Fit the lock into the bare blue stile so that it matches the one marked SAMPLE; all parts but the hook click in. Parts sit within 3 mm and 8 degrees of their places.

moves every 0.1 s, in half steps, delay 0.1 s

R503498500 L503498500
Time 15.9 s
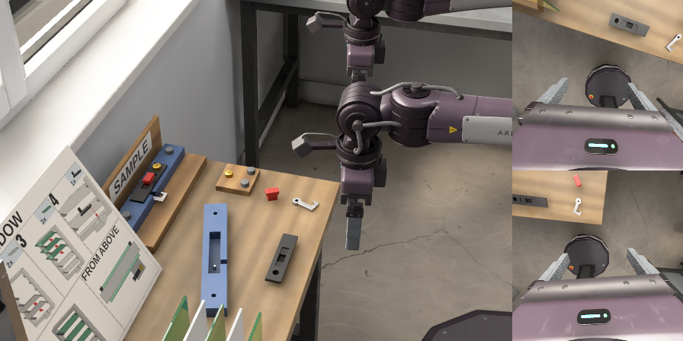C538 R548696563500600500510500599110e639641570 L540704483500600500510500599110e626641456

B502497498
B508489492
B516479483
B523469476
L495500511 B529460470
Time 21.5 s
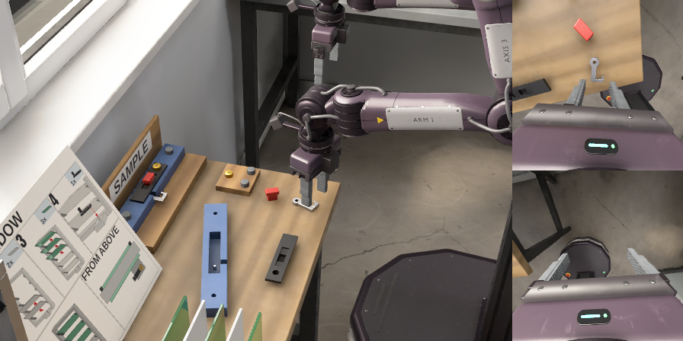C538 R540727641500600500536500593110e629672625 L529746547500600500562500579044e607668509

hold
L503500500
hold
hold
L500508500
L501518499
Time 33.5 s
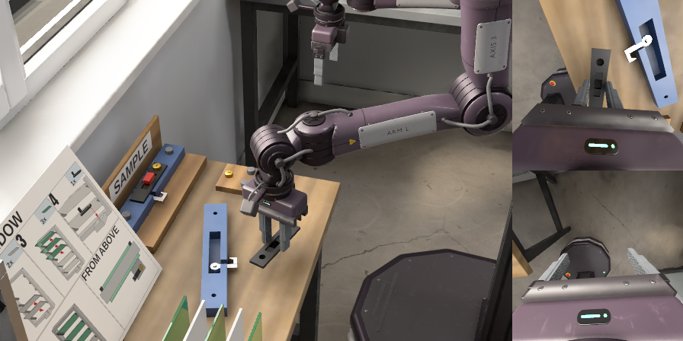C538 R540727641500600500536500593110e630672625 L508740508502600499421502561029e595672521

L480492500498554496500
L482494499500556497500
L482494499499556499500
L480494500497554500500
L480494500496554499500
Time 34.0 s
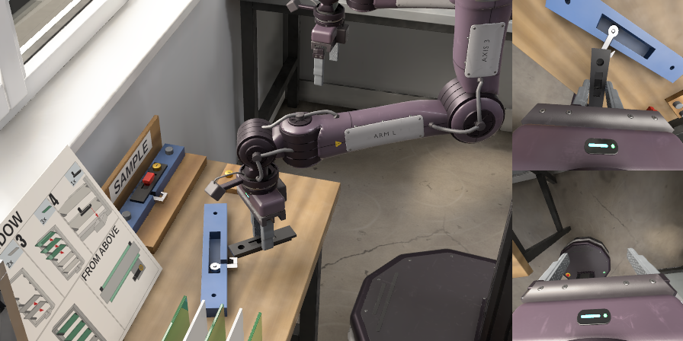C538 R540727641500600500536500593110e630672625 L502738508503600496463505593029e590672516

L480494500496556499500
L482494499497554500500
L480496500497554500500
L479494502497556500500
L480494500497556500500
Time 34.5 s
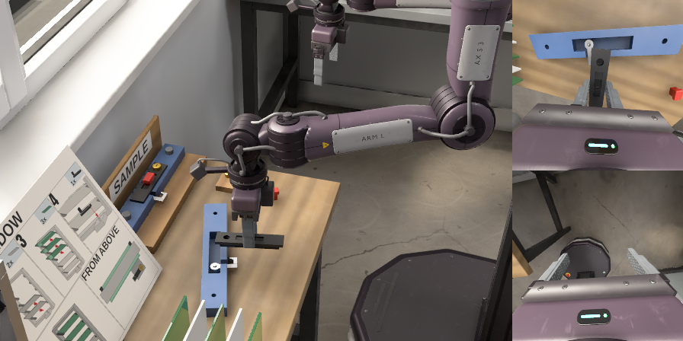C538 R540727641500600500536500593110e630672625 L496737508501600491516509598029e585672511

L480496500497554500500
L479494499496554502500
L479494502497554503500
L479494502497556503500
L479494502497556503500
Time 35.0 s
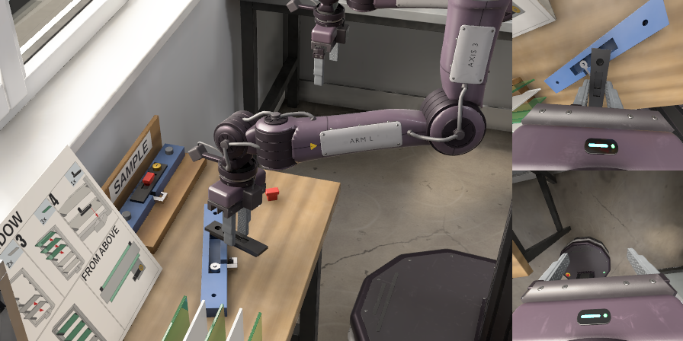C538 R540727641500600500536500593110e630672625 L490736508494599489564512576029e580671507

L480494500499554501500
L479496502499554501500
L477498503499554504500
L480504503499552504500
L483512503499550504500
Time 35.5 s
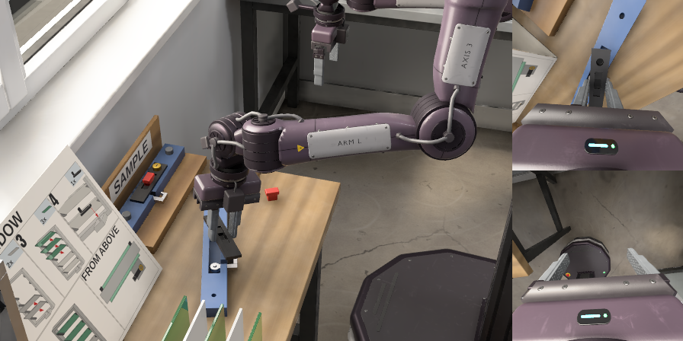C538 R540727641500600500536500593110e630672625 L483736508487599491593515532029e575669501

L487518502499536501500
L494522500499520501500
L499516501
L501508501501502501500
hold
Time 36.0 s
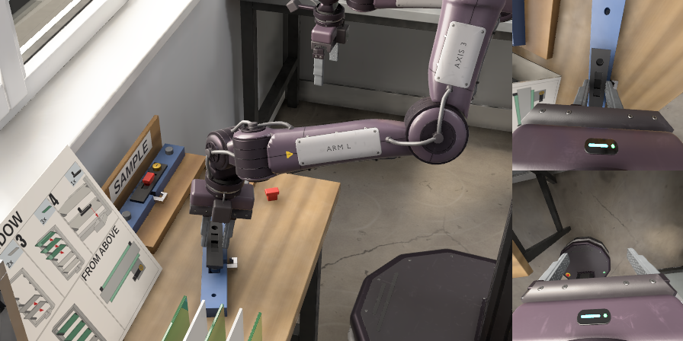C538 R540727641500600500536500593110e630672625 L480741509483598495598517504029e571666494

hold
hold
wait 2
L501500501
L503504500500502500500
L501504499
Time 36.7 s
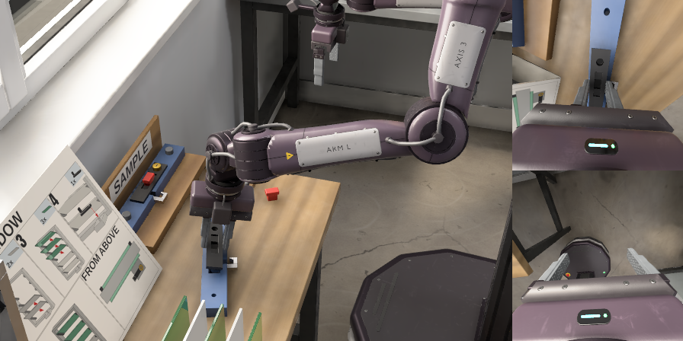C538 R540727641500600500536500593110e630672625 L480742509483598496598517504029e571666494

L503502500
L502500504
L502500507
L503500506503500500500
L503500503507502501500
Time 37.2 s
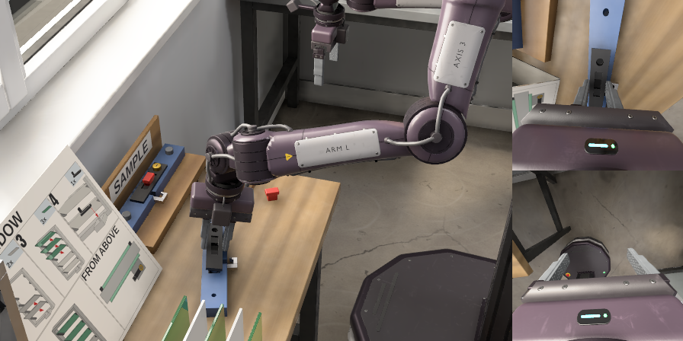C538 R540727641500600500536500593110e630672625 L480743509483598496598517503029e571666494

L506500500
L507500498503500497500
L506500500503500489500
L500502500501500482500
L499504501499500477500
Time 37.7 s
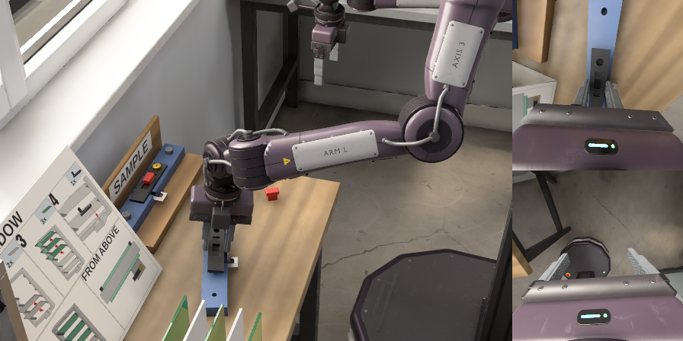C538 R541727641500600500536500593110e630672625 L480744509488599500599512503029e569666495

L499502501500500480500
L501498501500500489500
hold
hold
hold
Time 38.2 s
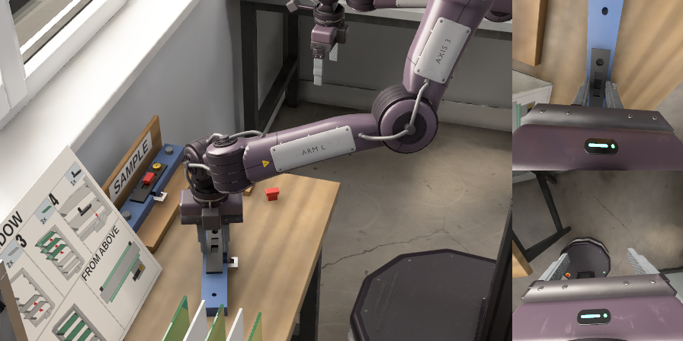C538 R540727641500600500536500593110e630672625 L480745509500600500600500503029e560665501

L501504501
L501510501
L501510501
L503514500
L503518500
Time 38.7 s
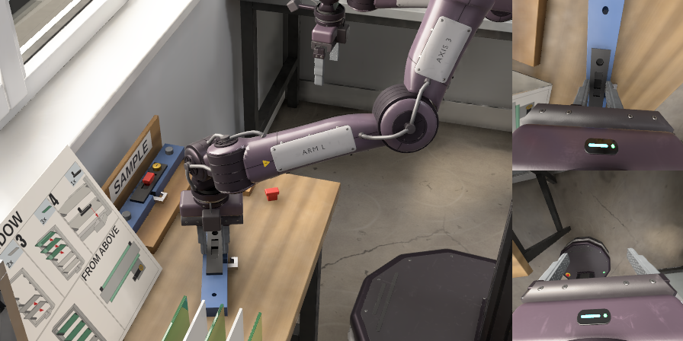C538 R541727641500600500536500593110e630672625 L480745509500600500600500503029e560665500

L503520500
hold
hold
L503510500
L503500500
L503494500
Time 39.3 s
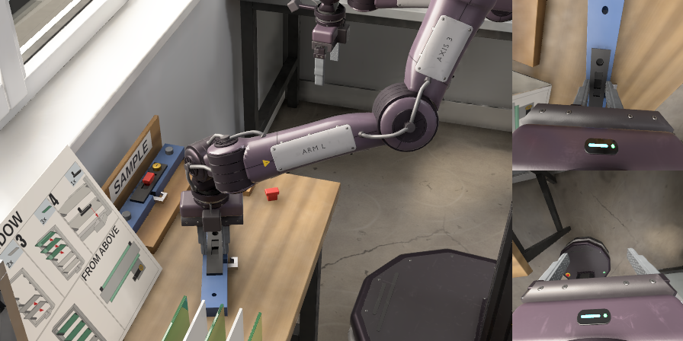C538 R541728641500600500536500593110e629672625 L480746509500600500600500503029e559665500

L503488500
hold
L504490501
R504500501
hold
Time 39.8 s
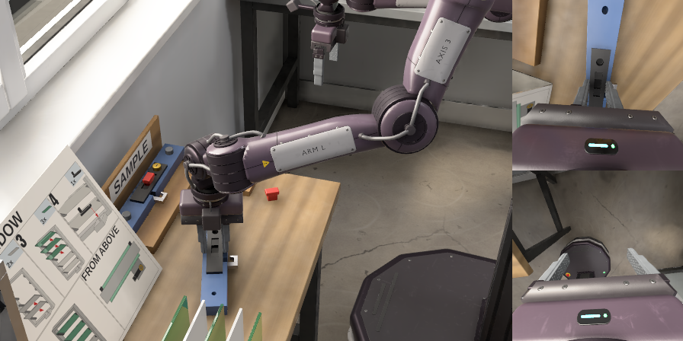C538 R540727641500600500536500593110e630672625 L480744509500600500600500503029e560665501

hold
L501500501
L501502501
L501502501
L501502501500500500512
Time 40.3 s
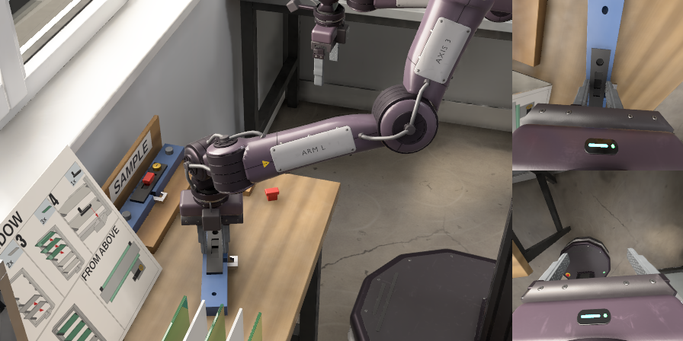C538 R540727641500600500536500593110e630672625 L480745509500600500600500503029e560665500

hold
hold
hold
hold
hold
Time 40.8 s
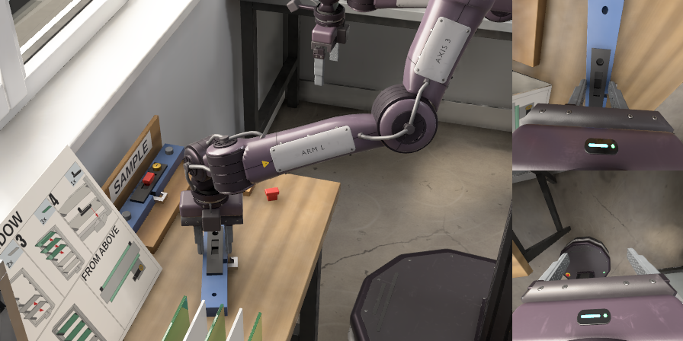C538 R540727641500600500536500593110e630672625 L480746509500600500600500503041e560665500

L503496500
L503482500
L504468504500502500493
L513460521500516500500
L525458538500532500500
L532472550500544500500
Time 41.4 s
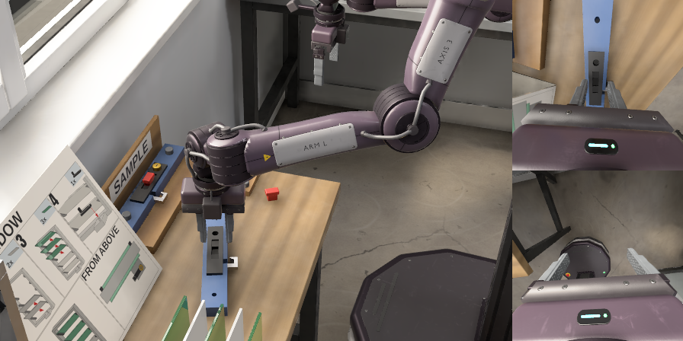C538 R540727641500600500536500593110e630672625 L481740511500600500600500498037e561666502

L538490558500552500500
L541498561500554500500e520510519
L540498563500554500500e528514532
L541498564500554500500e532514536
L540498563500554500500e531510532
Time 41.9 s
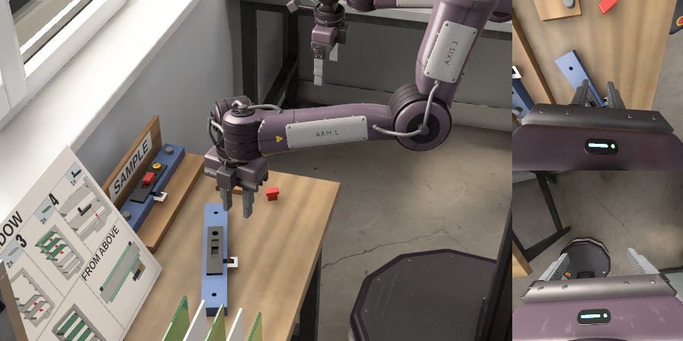C538 R540727641500600500536500593110e630672625 L491736529500600500585500447034e567669508

L540498563500554500500e526506525
L540498563500554500500e517504517
L540500560500554500500e516504512
L538500561500554500500e512502508
L537510557500550500500e498498493
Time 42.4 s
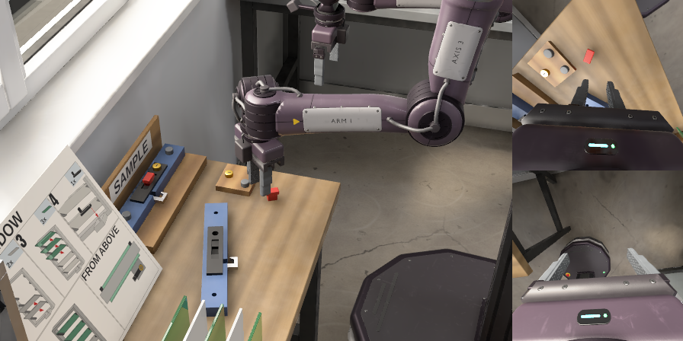C538 R541728641500600500536500593110e630672625 L502736546500600500547500412034e575671514

L531522549500542500500e487494476
L521528528501526499500
L507526510501510499500
L503518500
L503506500501500501500
